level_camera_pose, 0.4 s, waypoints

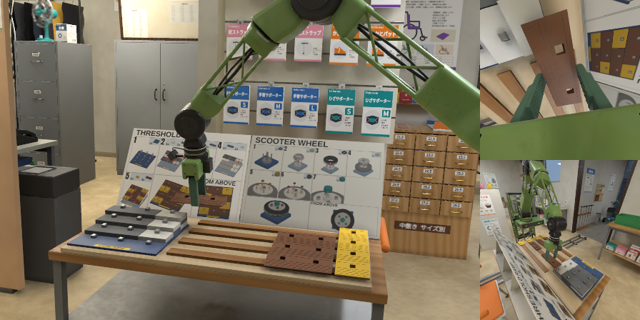R -110 378 1360, 6 98 20, 23 -21 95, 56. Base. Camera 478, 1 19 98, 100 -3 0
R472595590506598520523479595056 B500500500

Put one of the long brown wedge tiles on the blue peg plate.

R437595594505598520523479595047
